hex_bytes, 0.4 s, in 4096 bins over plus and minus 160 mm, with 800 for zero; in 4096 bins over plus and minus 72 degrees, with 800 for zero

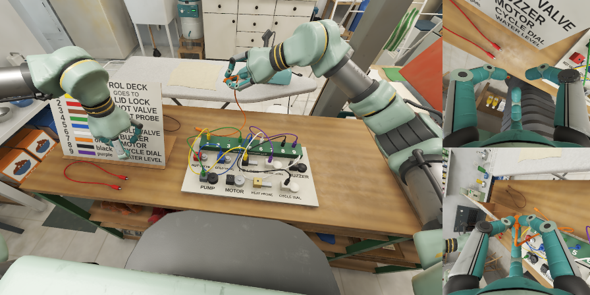R 30 293 508, -69 58 44, 53 81 -24, 7, tips 0 -10 146, 11 6 146, -10 6 147. L -281 415 333, -5 100 4, 60 -1 80, 35, tips 0 25 132, 22 -13 132, -22 -13 133. Base. Camera 1406, 0 78 63, 100 0 0

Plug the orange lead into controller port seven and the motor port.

624C796DF76E6E4741CD98008008008008008008008008006CEB947738027E08ADC25800800800800800800800800800800800800
